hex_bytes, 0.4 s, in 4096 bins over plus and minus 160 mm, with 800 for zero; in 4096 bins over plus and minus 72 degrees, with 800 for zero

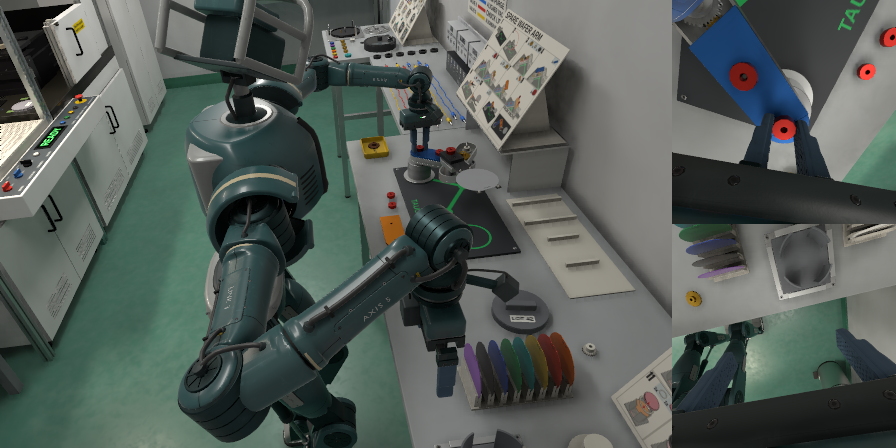R 89 574 451, 1 100 0, 8 0 -100, 110. L 191 731 1337, 0 100 -1, -98 0 -22, 24. Base. Camera 837, -5 60 80, 100 9 0

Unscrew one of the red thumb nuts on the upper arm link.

8008008008008008000007FF8008007FC806384A5D800800800
